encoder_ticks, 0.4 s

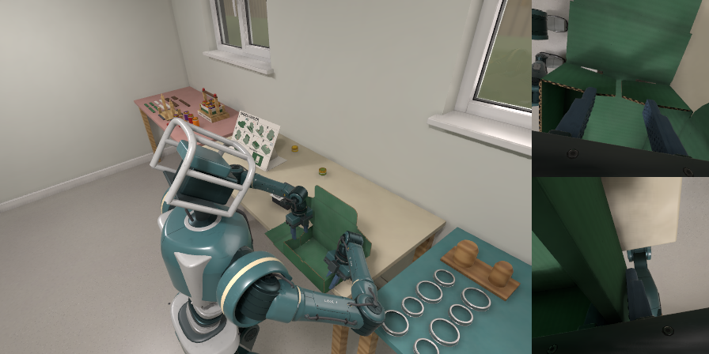R joints 57 29 -73 84 -97 97 -128, 406 -120 833, -39 9 -92, -2 -100 -9, 15. L joints 73 33 -87 97 -105 85 -26, 459 120 885, 1 0 -100, 100 0 1, 56. Torso joints 425. Base. Camera -149 -639 1829, 43 71 -55, 82 -56 -8
2695,2374,1214,2998,944,3148,594,15,2881,2421,1055,3146,851,3016,1754,56,425,0,0,2048

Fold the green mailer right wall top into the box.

2719,2333,1172,2971,911,3194,616,7,2873,2418,1050,3134,850,3011,1747,57,424,0,0,2048
